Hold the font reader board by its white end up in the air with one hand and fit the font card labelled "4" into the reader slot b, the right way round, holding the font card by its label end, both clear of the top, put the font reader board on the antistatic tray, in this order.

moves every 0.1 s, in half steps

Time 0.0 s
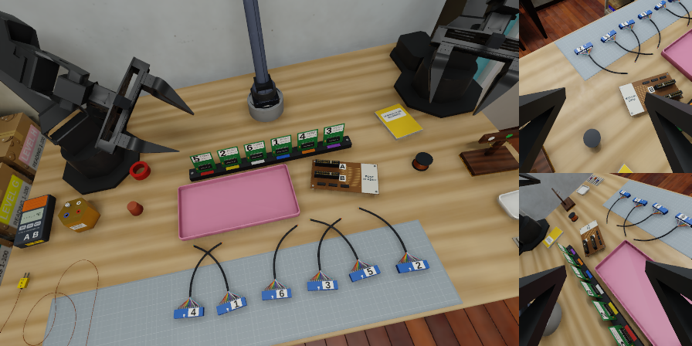C558 R457586327579560487464527411066 L568592335462570439416503555066

R503486499498500496500 L498488496496500502500
L499494495497506498500
L498502492498514492500
L496516491500530481500
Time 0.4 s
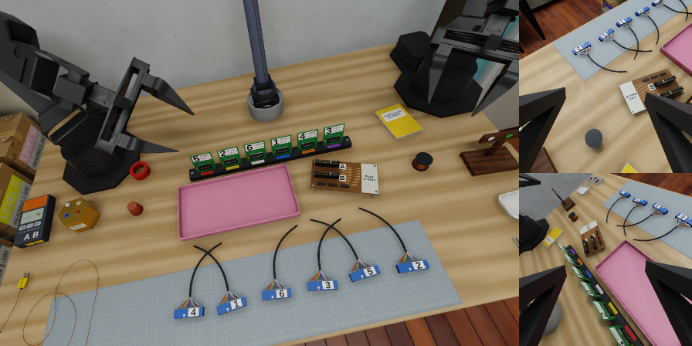C558 R457586327579560487464527411066 L567593335461571441420506559066

L493530491502546473500
L488536493501562468500
L484540495501572463500
L481542496500580465500
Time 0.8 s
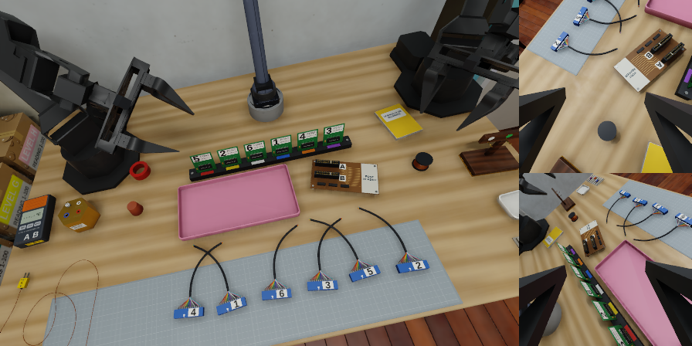C558 R457586327579560487464527411066 L566601336459580457449519584066

L477542496497584470500
L478540494495588478500
L476536493492590486500
L476532493490592494500
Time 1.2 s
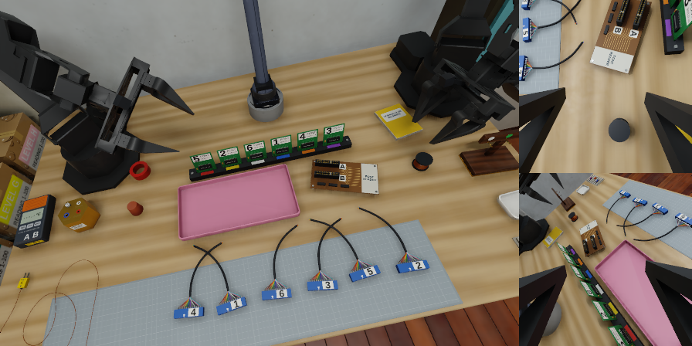C558 R457586327579560487464527411066 L563610336454586478500525597066

L475530494487592499500
L476526493481592508500
L475522492479590515500
L475518487475586522500
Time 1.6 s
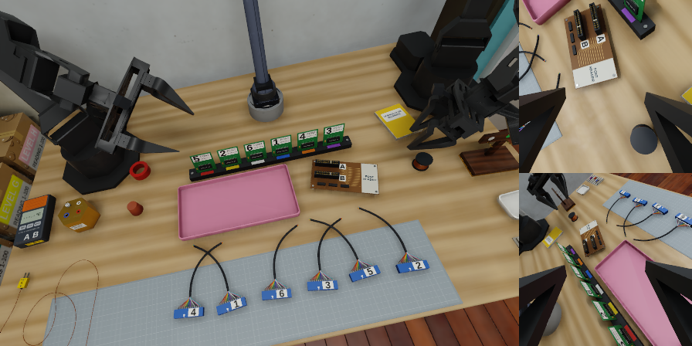C558 R457586327579560487464527411066 L560616337445584498549534580066

L475514483471584529500
L476510478467580536500
L476506474462576540500
L476504469456570546500
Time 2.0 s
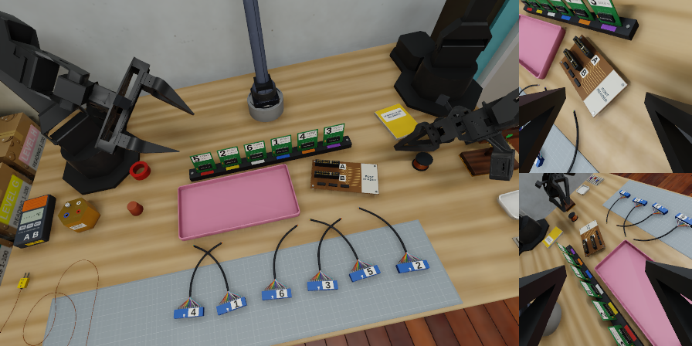C558 R457586327579560487464527411066 L556620335433574512571557542066

L478502466451564550500
L481502465447558552500
L484500465449554553500
L480510474457544544500
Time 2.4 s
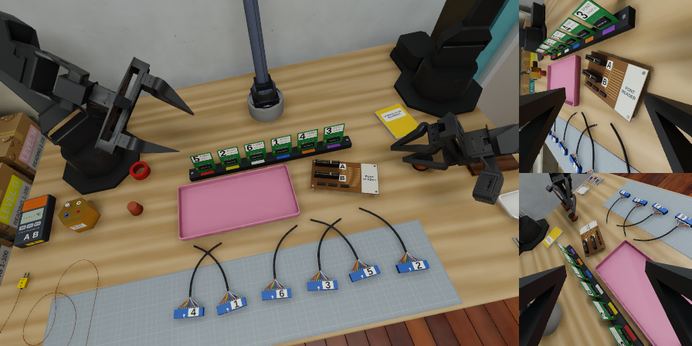C558 R457586327579560487464527411066 L553622332421558520559581499066

L473528486470530534500
L472538497483518520500
L472536500
L476524502495504504500
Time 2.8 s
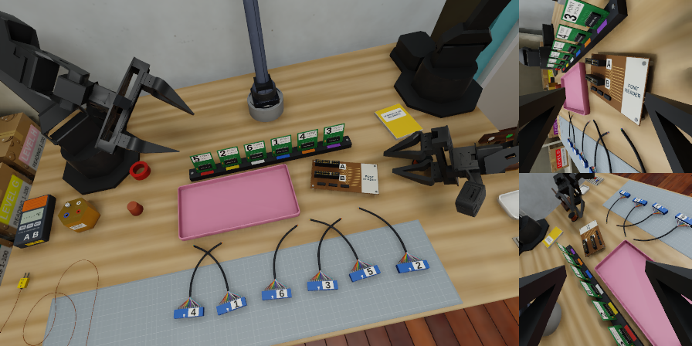C558 R457586327579560487464527411066 L550629331417551524549586485066

L484512500
hold
hold
R504486500498498496500 L495496497
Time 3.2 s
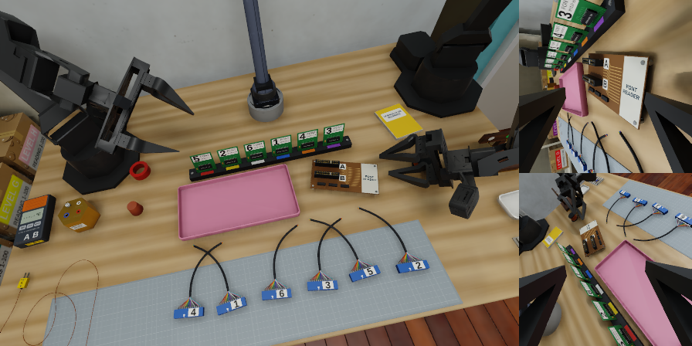C558 R457586327579560487464527411066 L549630331417551524549586485066

R511488502488488500500 L490500482492500505500
R517492506476474504500 L483506471489500507500
R524492510457456509500 L476516474
R531488514442440512500 L469524489494500506500
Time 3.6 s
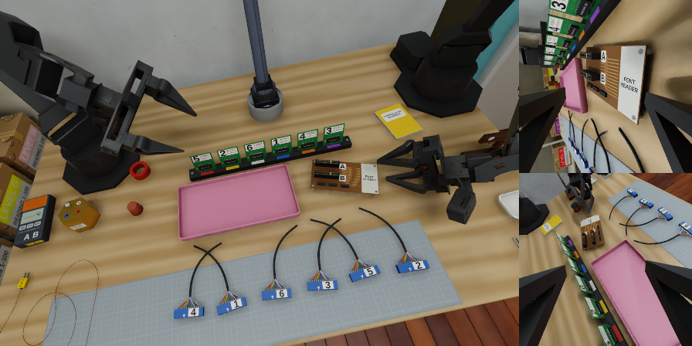C558 R458588328578562490478512403066 L547633329416550522547587483066

R535486519431428514500 L467524501
R539486521423422515500 L465516504
R540484519421418515500 L466508505
R540484519422416514476 L469498505
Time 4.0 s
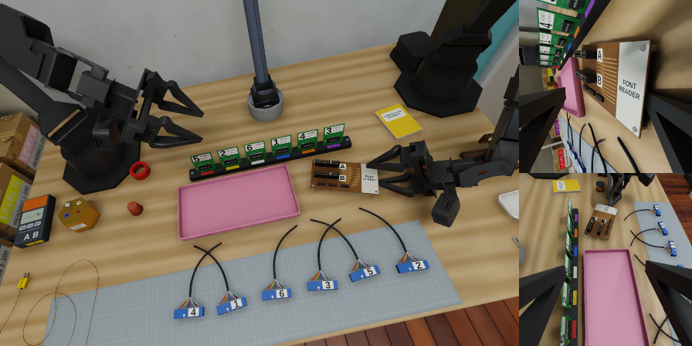C558 R463588331574568497522471407066 L542636330416549522546587482066

R538486518423414512500 L475480499496500502500
R537488520424414510500 L479462492495502501500
R537490520425412508500 L484452488
R538490518426412507500 L488444486493500503460
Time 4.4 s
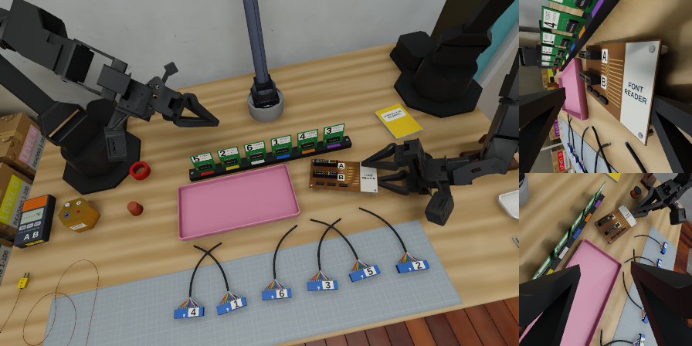C558 R467589334568573502563443447042 L540634330416550523547587483066

R538492518428410508500 L488440488495500501460
R538492518429410506500 L487438490496500500460
R537494520431406505500 L482436491493500496460
R536494522432406504500 L476436493491498492460
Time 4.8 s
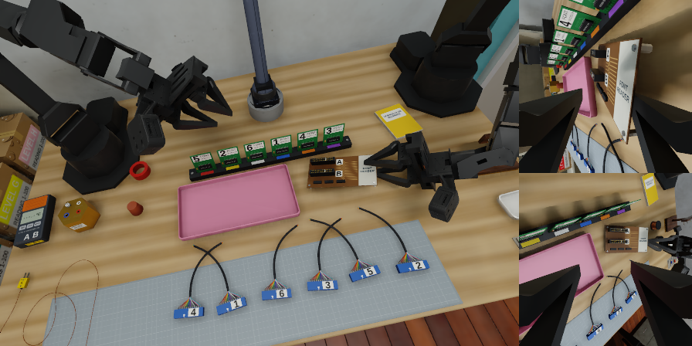C558 R472591337561579506578438509042 L539628330417551523549586485034

R537494520433404502500 L472436492488498488462
R537494520435404503500 L469438493488498481500
R536494522436404501500 L461436495486500473500
R534494521439402501500 L452432499484500465500
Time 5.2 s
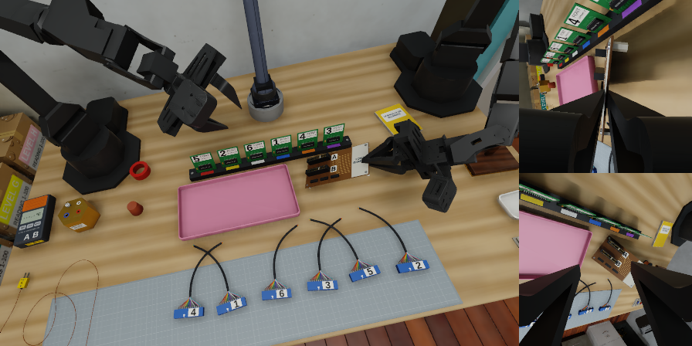C558 R476594340554584509558455568042 L535622330424562520560578485002

R533496522442400500500 L437424504481502458500
R533498520442400500500 L428422508479502450500
R533498520444404499500 L422430514481504446500
R533498520449408500500 L423442515482504445500
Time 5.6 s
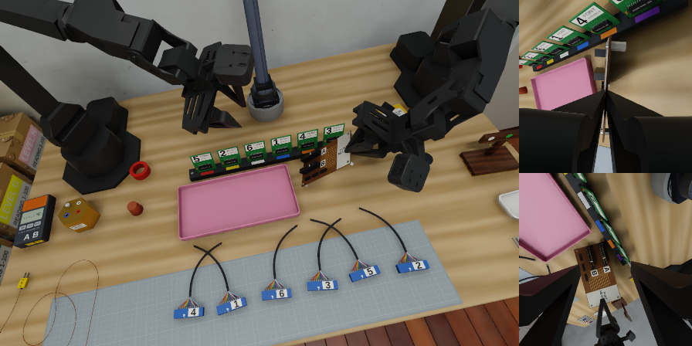C558 R480596343546588510511483598042 L525614332446582517581557483001

R529494518456422499500 L431452514482506452500
R524492514466440498500 L442464507484504460510
R518486509479462497500 L460472501488504474500
L477476496491502488500
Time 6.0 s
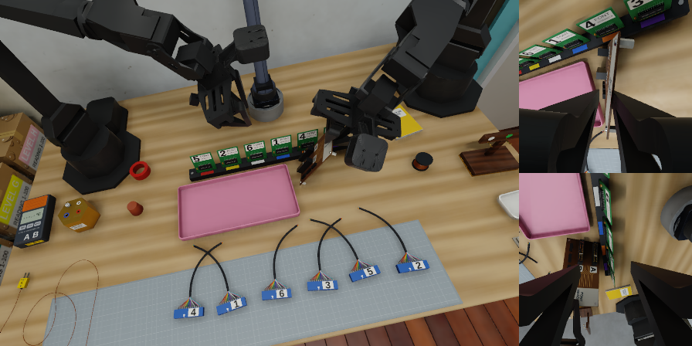C558 R483598345541591509479500598042 L517611335466593513591536478011

hold
L492484493
L487488499494498506500
L482494503492496509500
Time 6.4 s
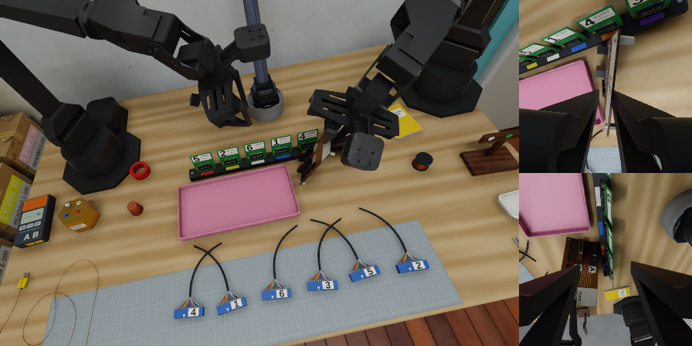C558 R483598345541591509477500597042 L516611334467594512591535478011

L478504505489496510500
L480512506488496509500
L483514506486498508500
L486512503487498506489
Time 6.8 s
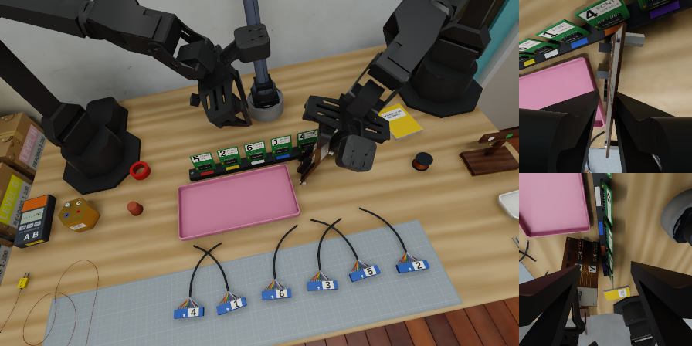C558 R483598345541591509477500597042 L514616335464593507591536478011

L493502500490498505500
L498492496490498505500
L500486496
hold
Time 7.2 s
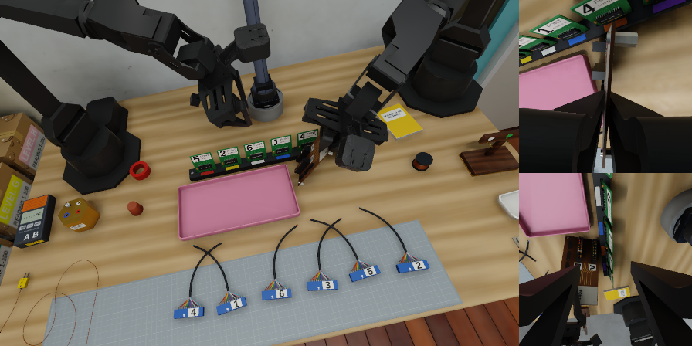C558 R483598345541591509477500597042 L513617335463593504590537478001

hold
L501470491496498511500
R511482502 L500454484497496521500
R521490503500500493500 L502430469496490537500
R537500508 L507412453494484552500
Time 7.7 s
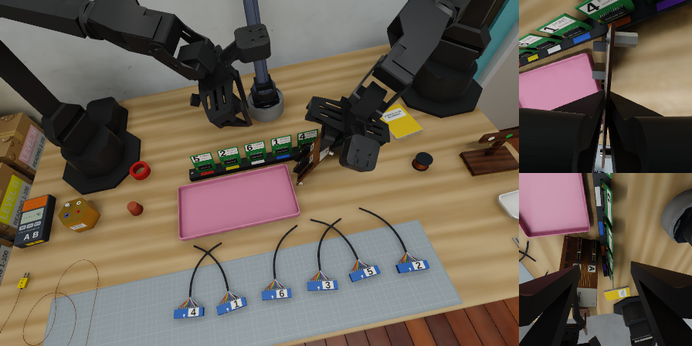C558 R483598345541591509478500597042 L513615334457590504588543479001

R557516513501500491500 L511418443494480564500
R572528520 L514440438495476570500
R583536524 L514470438502474571500
R588540528501500491500 L514492438504474570500
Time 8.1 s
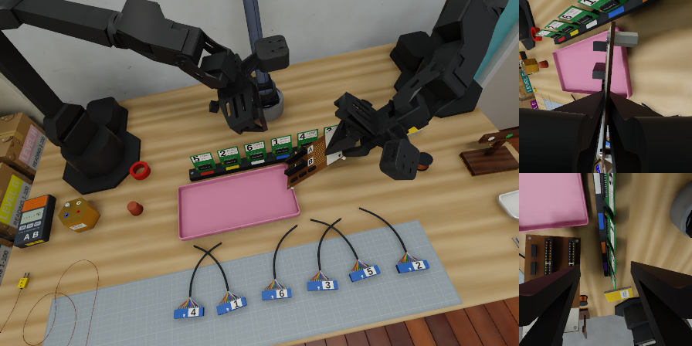C558 R491605347542590510478500597042 L515608325430571498571569484001

R593544528 L513498443506474571500
R596546527 L511504446508476572500
R592544525 L509498450508476572500
R583538524 L509494450507478570500
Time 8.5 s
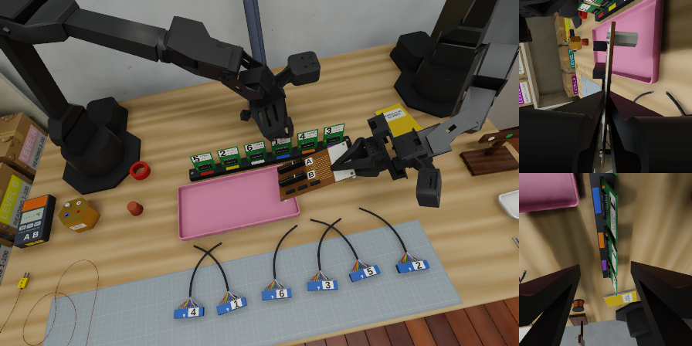C558 R504615351543590510478500597042 L517610318409541491542590492001

R570526519 L508490456504480559500
R555514514502500492500 L508490463503484546500
R540498508 L506488475500488531500
hold
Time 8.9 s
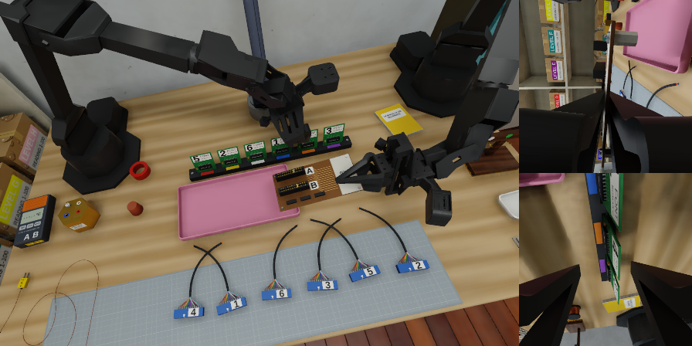C558 R511622353543590511478499597042 L518611312403517484518598497001

R520480502500500493500
R515476502
hold
R513476501
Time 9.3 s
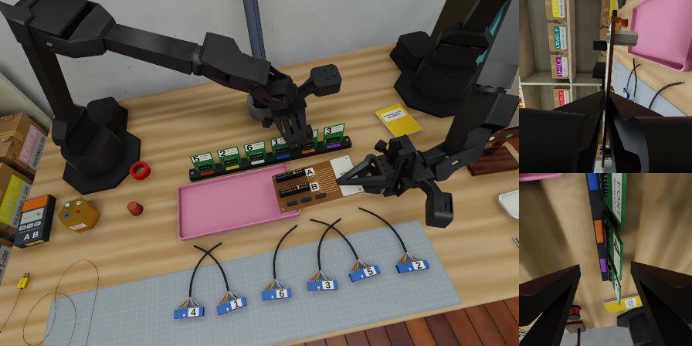C558 R512623353543590511478499597042 L518611312403515482515599497001

R514486499501498494500
R518496497
R524506503503496495500
R529512506501496494460
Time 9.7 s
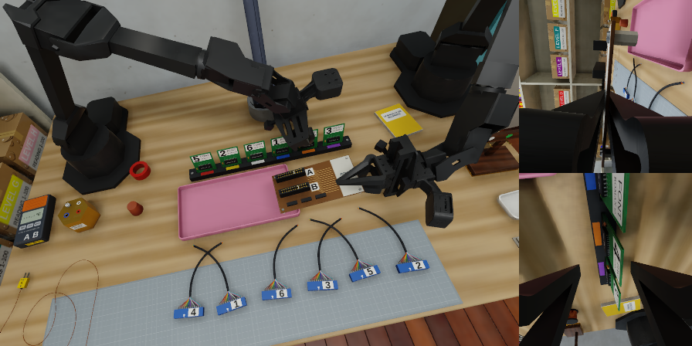C558 R513626354542590512476498597042 L518611312403515482515599497001

R531514507501498494460
R529510506500498493460
R525500506
R521488508
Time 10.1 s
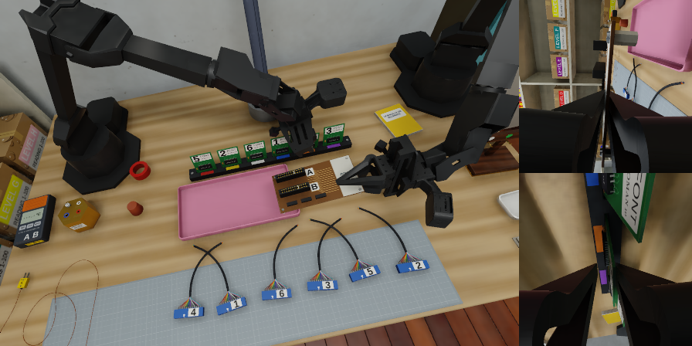C558 R515631354542590513476498597009 L518611312403515482515599497001

hold
hold
hold
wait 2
R514446492501502491500
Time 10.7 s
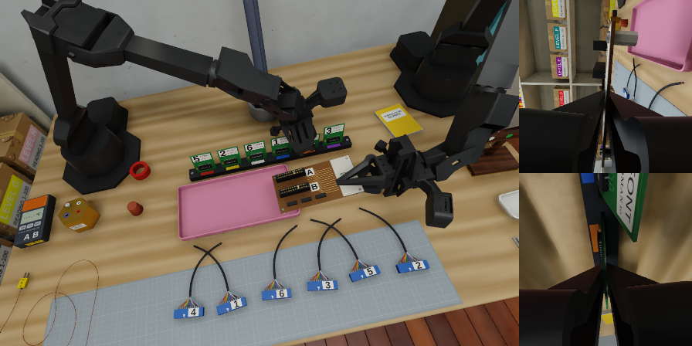C558 R516631355542590513475498597000 L518611312403515482515599497001

R514414485499502490500
R508372479499504490500
R502332473498504487500
R498304457496504484500
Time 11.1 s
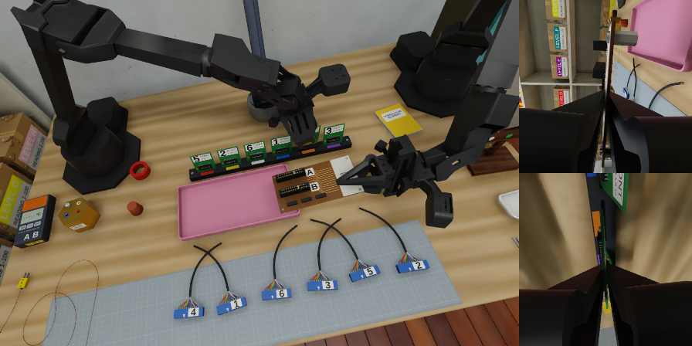C558 R515620353541590513476497597000 L518611312403515482515599497001

R493296442
R483300431497504482500
R474304426497504482500
R465316414498504480500
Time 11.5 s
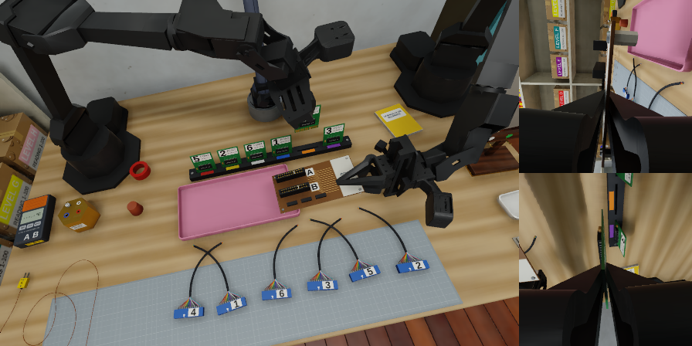C558 R512597343544589511477499597000 L518611312403515482515599497001

R458334400496504479500
R449376376494504480500
R442418353492504479500
R436448350491502480500
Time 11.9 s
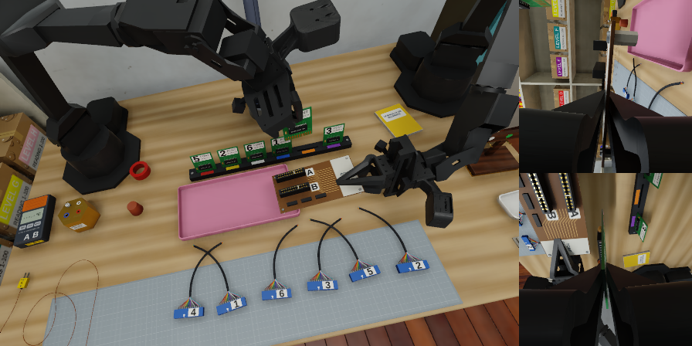C558 R505584324550586509478503597000 L518611312403515482515599497001

R436474361492502481500
R456500399
R479520441498502492500
R502524485499500495500
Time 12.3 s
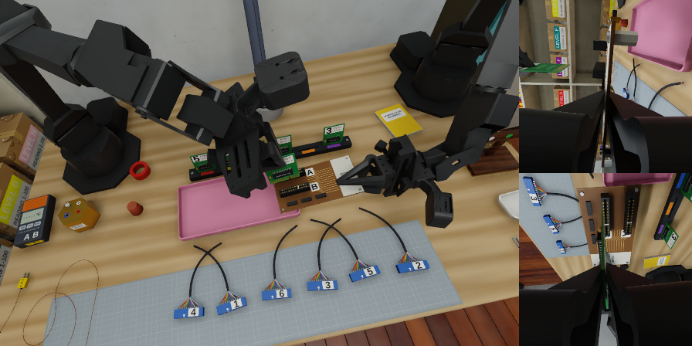C558 R498587308553584506480506598000 L518611312403515482515599497001

R513524513499496495500
R515518518
hold
hold
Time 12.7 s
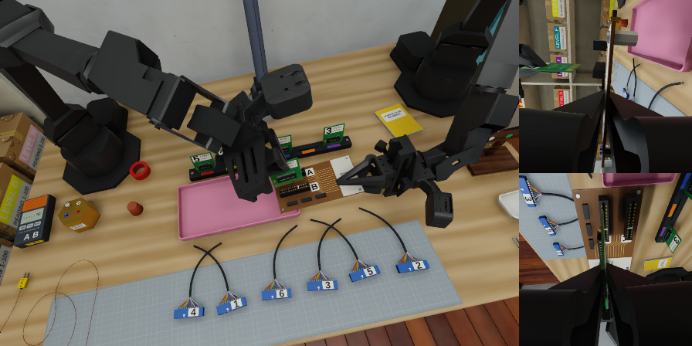C558 R500592309554584507478506597000 L518611312403515482515599497001

hold
R507498504498500499500
R510506506496500500500
R512512507495502501500
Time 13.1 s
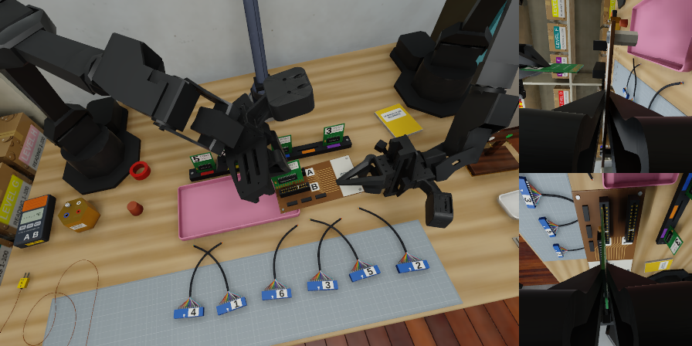C558 R500593309553585506478507597000 L518611312403515482515599498001

R513512510
R511506509
R510502506498500499500
hold
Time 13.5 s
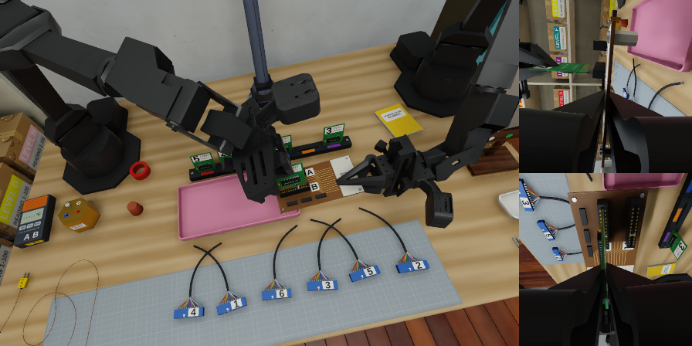C558 R501596310552585504479508597000 L518611312403515482515599498001

hold
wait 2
R507486504
R511488504499502495500
R513490506
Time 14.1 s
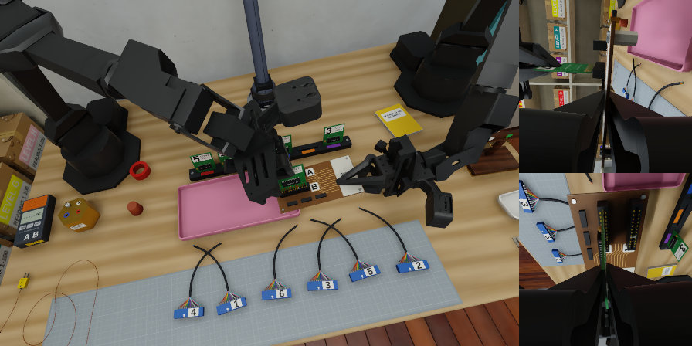C558 R502597310552585504479508597000 L518611312403515482515599498001

hold
R509490505
R506490506498500496500
hold
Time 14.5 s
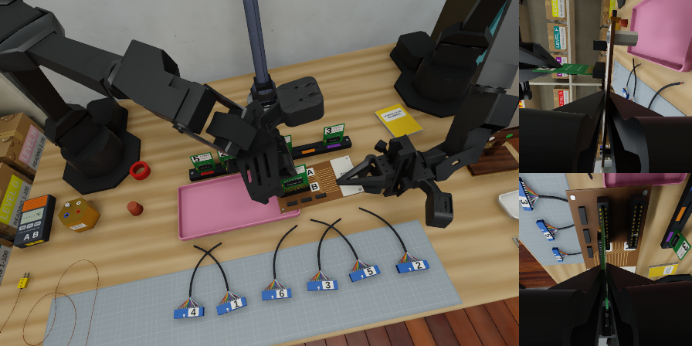C558 R503597310552585504479509597000 L518611312403515482515599498001

hold
R501488505499500497500
R499490506500500500500
hold
R499490506
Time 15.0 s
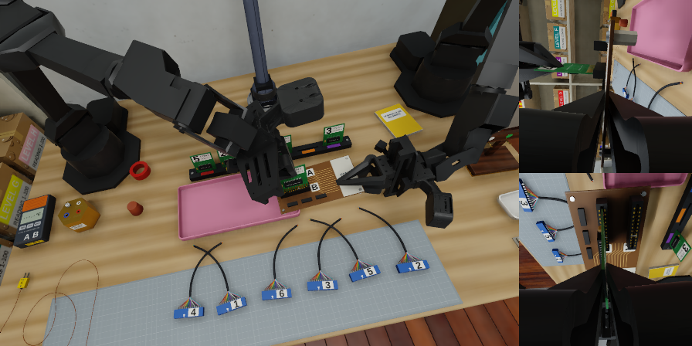C558 R502598310552585503479509597000 L518611312403515482515599498001

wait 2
R500494507501498498500 L499482497496500507500
R500498507 L499480497496500511500
R499504509502498501500 L498478496493500515500
R498508508502498501500 L499474495494498517500
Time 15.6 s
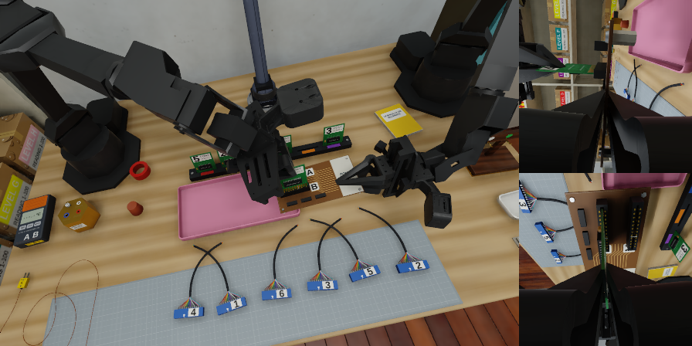C558 R502598311552586504479508597000 L518611312402513483513599497001

R498512508 L497470493494498517500
R498516508502496501500 L497468493493498519500
R498518508 L497462493493498519500
R499518509502496504500 L497462493493498519500
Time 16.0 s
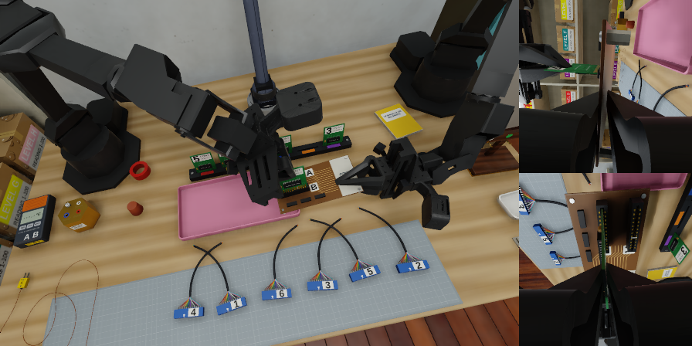C558 R502600311552586505478508597000 L518612312402508483509600496002

R499520509 L495458492491498518500
R499522509 L493454491490498520500
R498524508 L495452490490498520500
R497526510501496505500 L495448490491498523500
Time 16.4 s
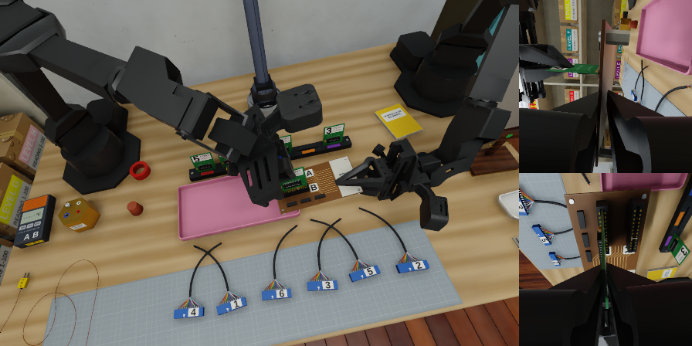C558 R502600311552586505478507597000 L518612312402505483506600495002

R496528511 L493446491491498523500
R496528511
L495442492490498520500
hold
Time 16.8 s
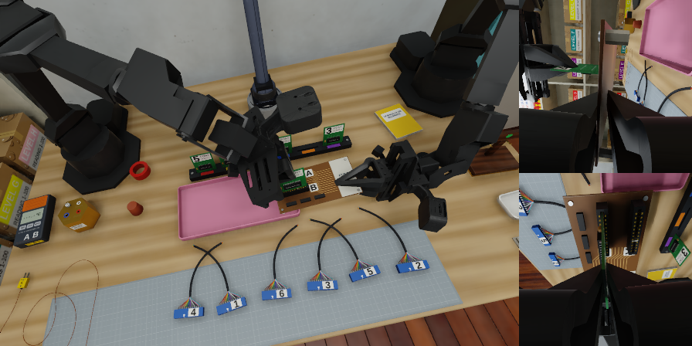C558 R502601311552585505478507597000 L518612313401502483503600494002

hold
R496518511 L496450491494498510500
R498512511501498505500 L496454491495498504500
R499506509501498503500 L496458491496498500500
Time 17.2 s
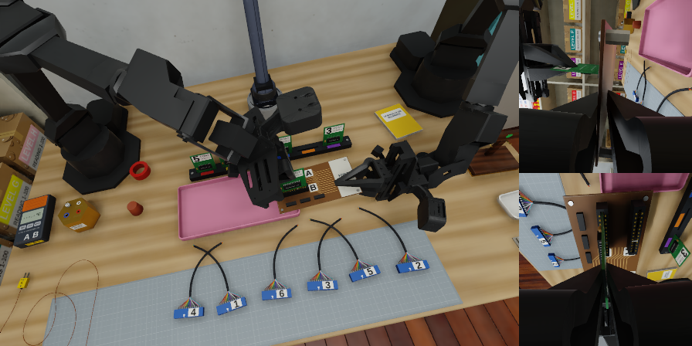C558 R502602311551586506478507597000 L518613313402503483504600496002

R500498507 L499458490496498495500
R503488507499500497500 L499456490494498494500
R503484507 L498460487494498494500
R504480505500500496500 L498462487493498496500
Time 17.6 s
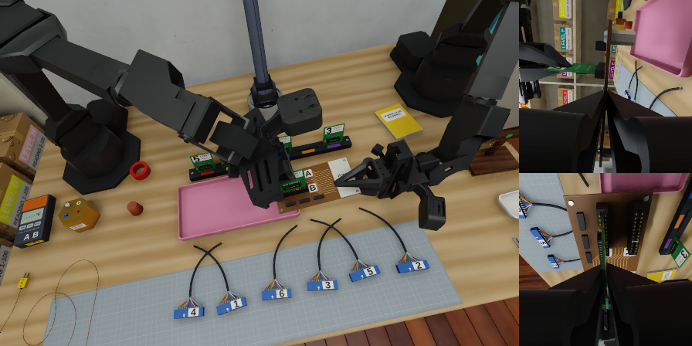C558 R502602311551586506478507597000 L518614313402510483510599498001

R504478505499500495512 L498464487495498497500
R504476505
hold
hold
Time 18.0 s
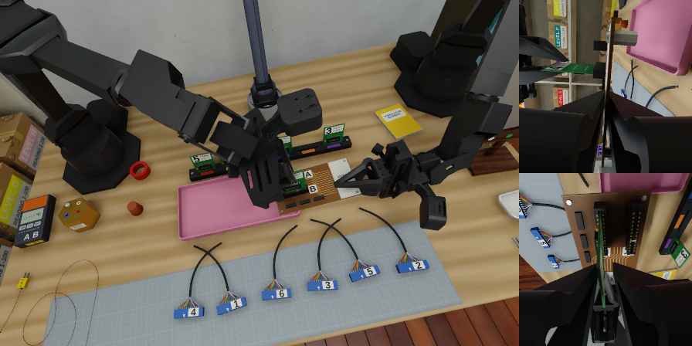C558 R502602311551586506478507597012 L518614312402513482513599500001

R502476504499500495524 L498462492491500504500
R498468503
R492458502
R483442501
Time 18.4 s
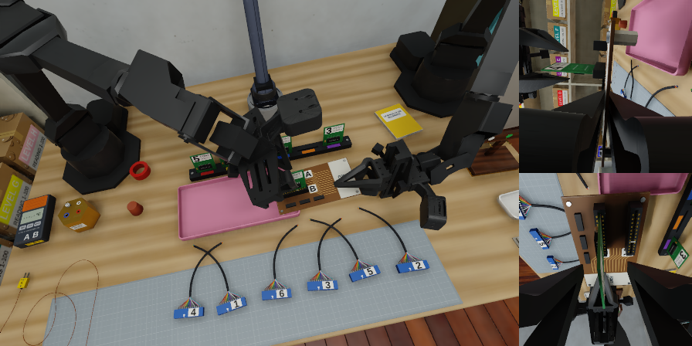C558 R501602311550586506478506597036 L518614312402513483514599499001

R475422499
R468410495
R467410492
R475424492
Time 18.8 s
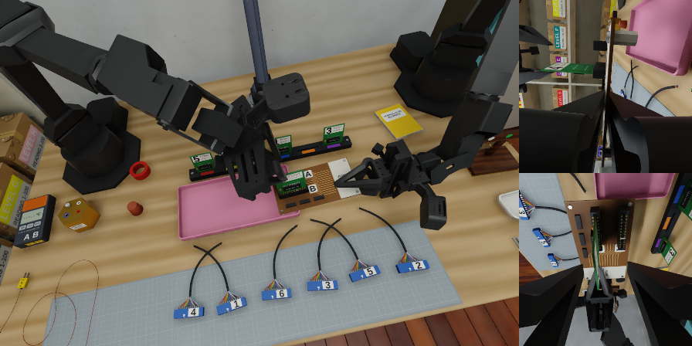C558 R497595311549587507477505597036 L518614312402513483514599499001

R485438493
hold
hold
R475462503496502495500
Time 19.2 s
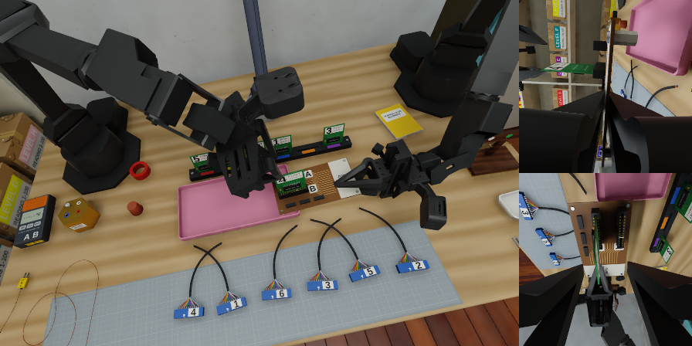C558 R496594311549587507477505597036 L518614312402513483514599499001

R447466510497500498500 L495462492
R407472519496500502500 L479460492492498502500
R378476525494500506500 L456458495492498498500
R356474530493502508500 L422458505493500489500
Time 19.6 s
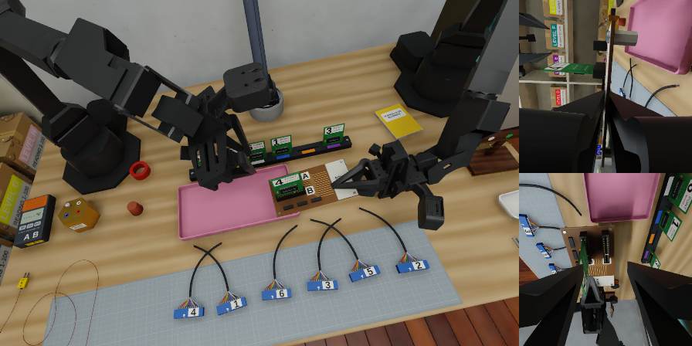C558 R482593314546589506477505597036 L515614312403516481516599500001

R346470535494502510500 L392460517494502483500
R336470539494502510500 L370468522495502474500
R332470539494502510500 L356476526498500468500
R335474538494502510500 L346472527496500467500
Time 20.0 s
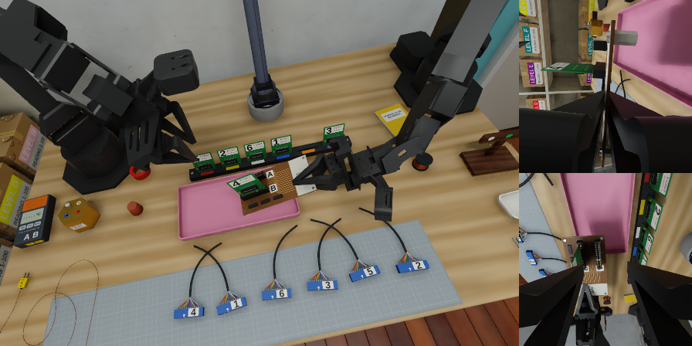C558 R457590321539592504478505597036 L496614316407533483533594502001

R346478538496502511500 L342472526496500467500
R372482535497502510500 L356492523493500473500
R399486528496500507500 L377510515492500479500
R436488517497500505500 L414526504491500488500
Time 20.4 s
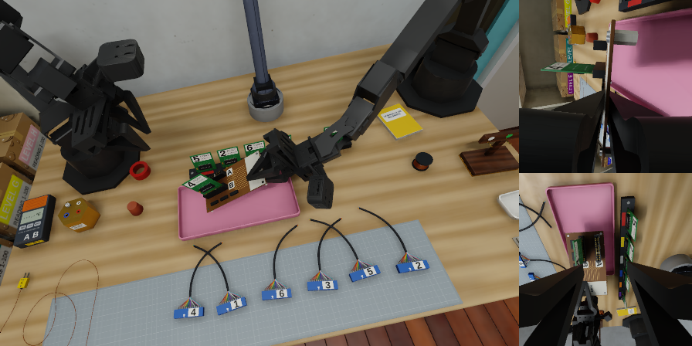C558 R438589326533594502478505597036 L475617320414548483548588503001

L446530493
R485492502 L467524489
L478514489
L483498494
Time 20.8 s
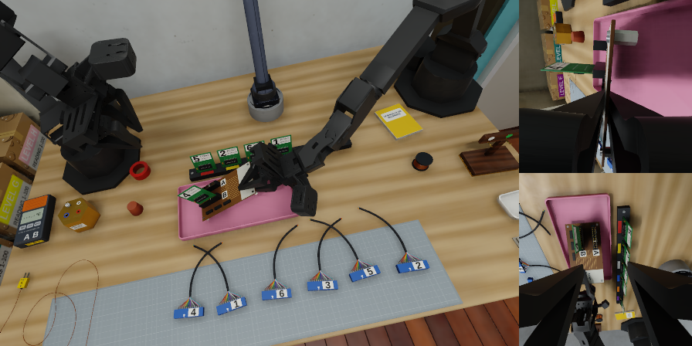C558 R435589326531595502478505597036 L471625319416550482551586502001

R498492499498500496500
L485476498
hold
hold
L488472497497500505500
